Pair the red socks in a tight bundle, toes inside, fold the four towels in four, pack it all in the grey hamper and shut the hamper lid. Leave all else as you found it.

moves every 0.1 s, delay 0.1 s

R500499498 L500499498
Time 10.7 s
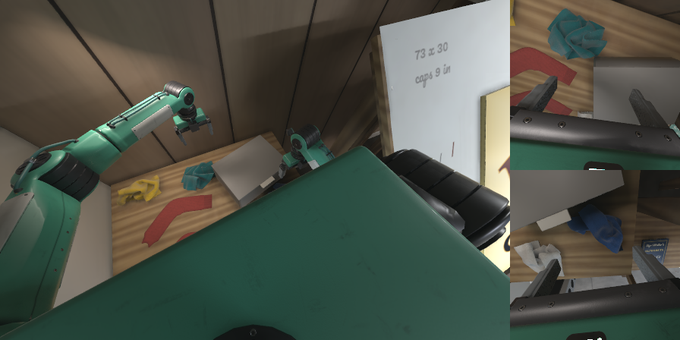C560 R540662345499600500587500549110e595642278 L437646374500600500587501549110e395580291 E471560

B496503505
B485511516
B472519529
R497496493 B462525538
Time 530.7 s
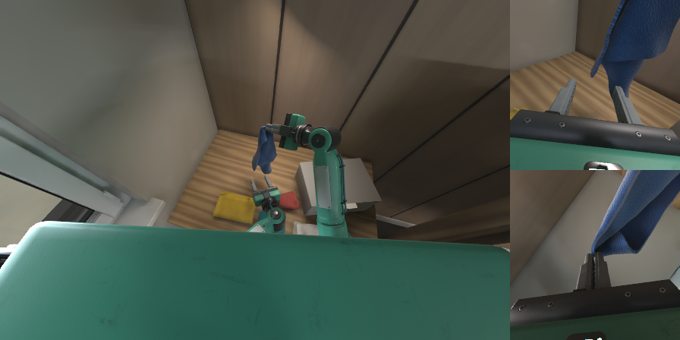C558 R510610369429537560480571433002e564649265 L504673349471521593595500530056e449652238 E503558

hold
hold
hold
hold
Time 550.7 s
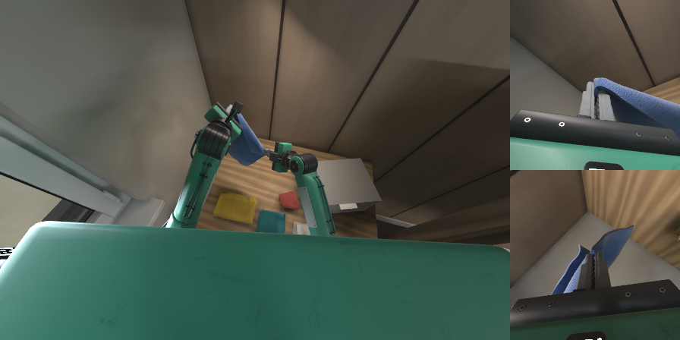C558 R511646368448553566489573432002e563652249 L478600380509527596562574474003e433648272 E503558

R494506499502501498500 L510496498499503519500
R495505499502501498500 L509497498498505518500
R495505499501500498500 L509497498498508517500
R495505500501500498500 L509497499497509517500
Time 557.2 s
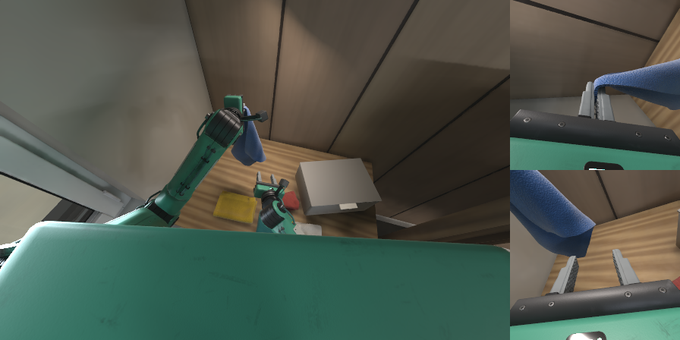C558 R511660348492536593596528497052e574651225 L488598380514541590500591459003e421637294 E503558

R495505495507497483500
R496505495507497483500
R497504496505498486500e503500504
R498502497502499493500e503500504
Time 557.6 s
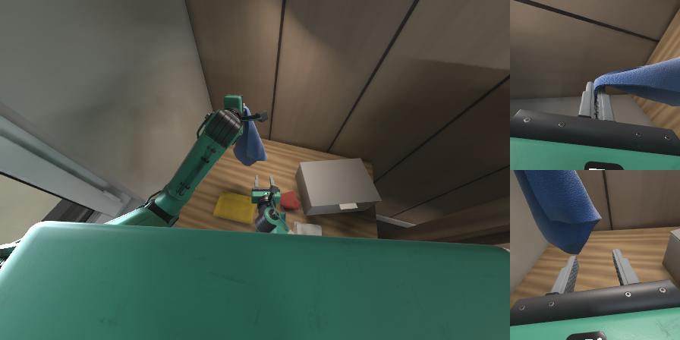C558 R509662346497528596600503502052e573651224 L488598380514541590500591459003e422637294 E503558

hold
R500499499500500500500
hold
hold
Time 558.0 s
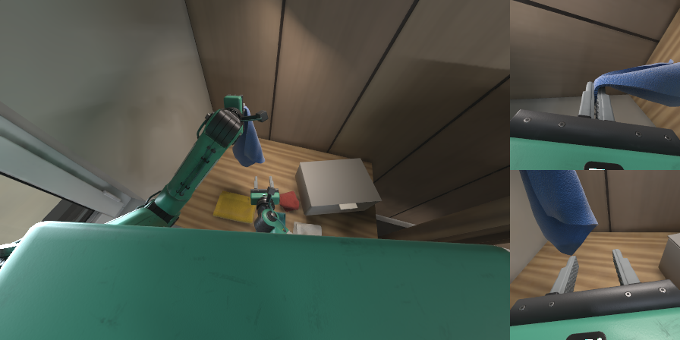C558 R509663346498528596600500503052e574651225 L488598380514541590500591459003e421637294 E503558

hold
hold
hold
hold
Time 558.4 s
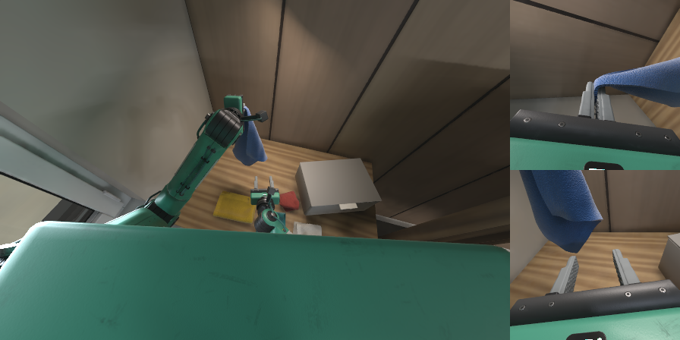C558 R509663346498528596600500503052e574651225 L488598380514541590500591459003e421637294 E503558

hold
hold
hold
hold
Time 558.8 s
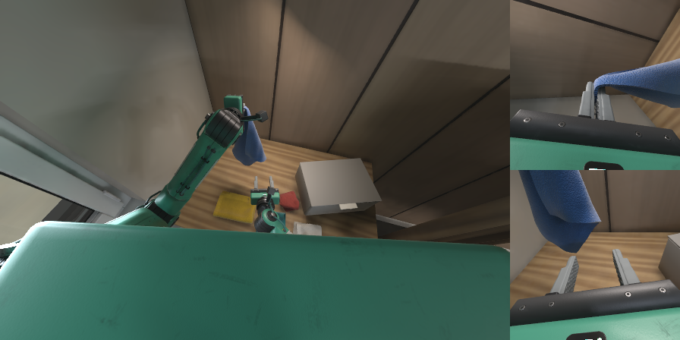C558 R509663346498528596600500503052e574651225 L488598380514541590500591459003e421637294 E503558

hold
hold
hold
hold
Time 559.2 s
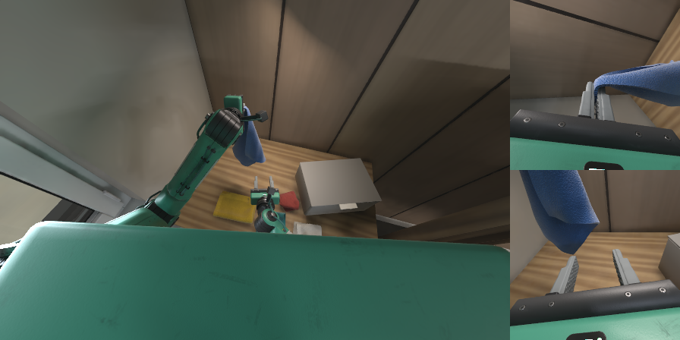C558 R509663346498528596600500503052e574651225 L488598380514541590500591459003e421637294 E503558

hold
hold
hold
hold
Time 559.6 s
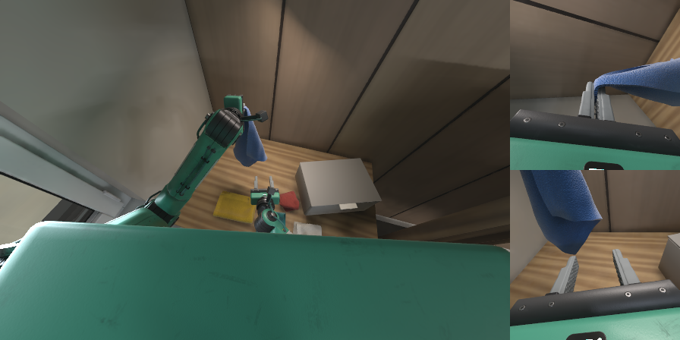C558 R509663346498528596600500503052e574651225 L488598380514541590500591459003e421637294 E503558

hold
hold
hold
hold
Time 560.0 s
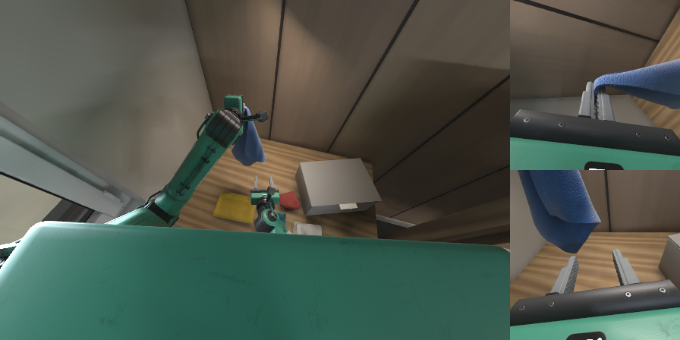C558 R509663346498528596600500503052e574651225 L488598380514541590500591459003e421637294 E503558

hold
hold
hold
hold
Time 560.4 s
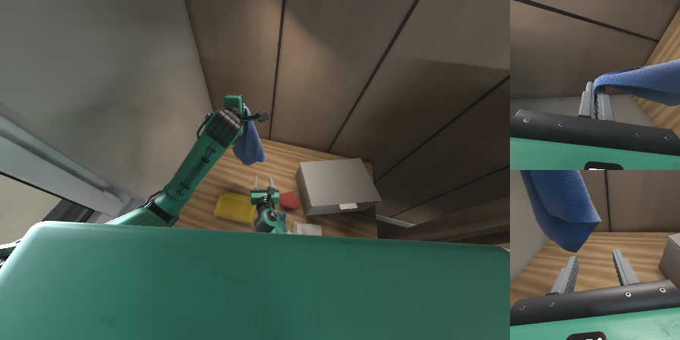C558 R509663346498528596600500503052e574651225 L488598380514541590500591459003e421637294 E503558

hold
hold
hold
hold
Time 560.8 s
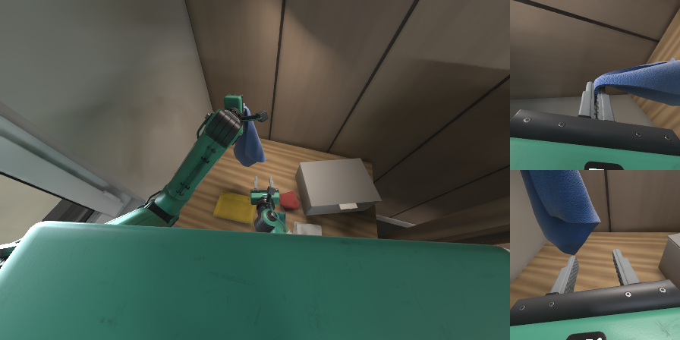C558 R509663346498528596600500503052e574651225 L488598380514541590500591459003e421637294 E503558

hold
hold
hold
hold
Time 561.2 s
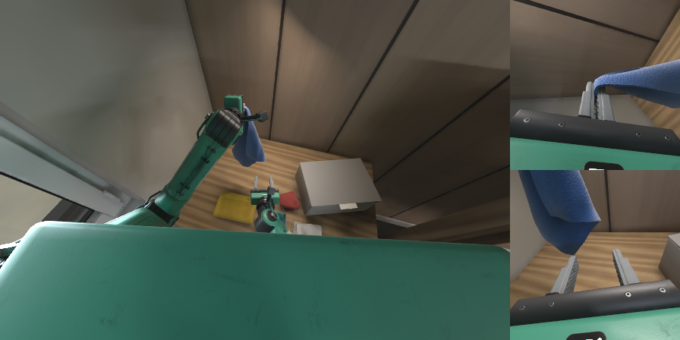C558 R509663346498528596600500503052e574651225 L488598380514541590500591459003e421637294 E503558

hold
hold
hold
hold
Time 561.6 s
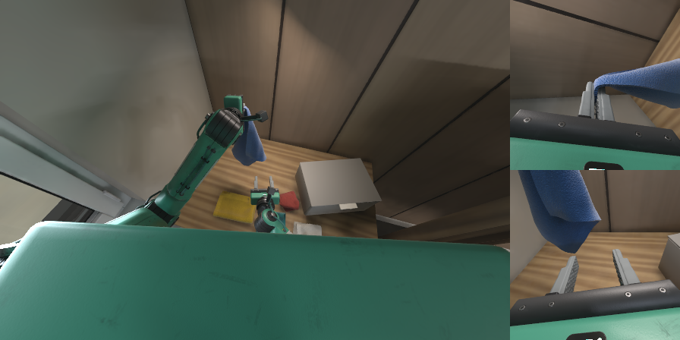C558 R509663346498528596600500503052e574651225 L488598380514541590500591459003e421637294 E503558

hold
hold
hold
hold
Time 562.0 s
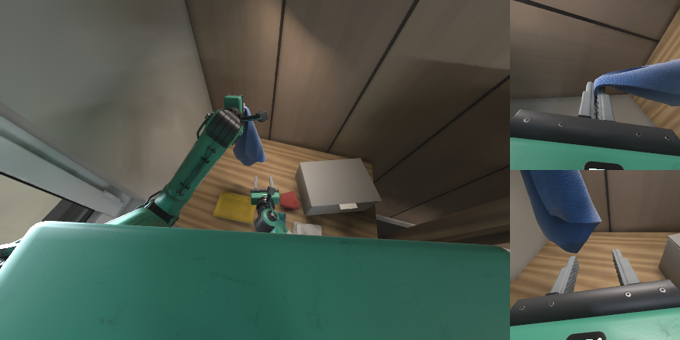C558 R509663346498528596600500503052e574651225 L488598380514541590500591459003e421637294 E503558

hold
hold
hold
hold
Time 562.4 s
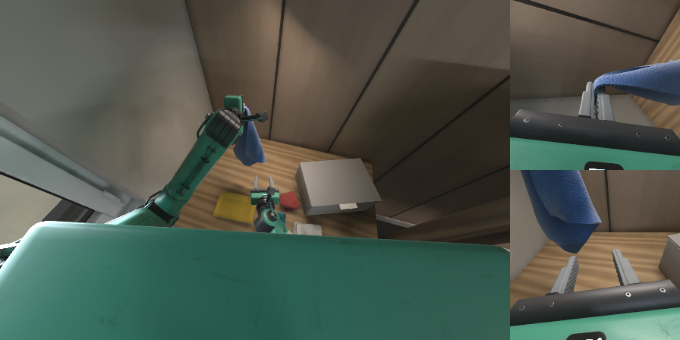C558 R509663346498528596600500503052e574651225 L488598380514541590500591459003e421637294 E503558

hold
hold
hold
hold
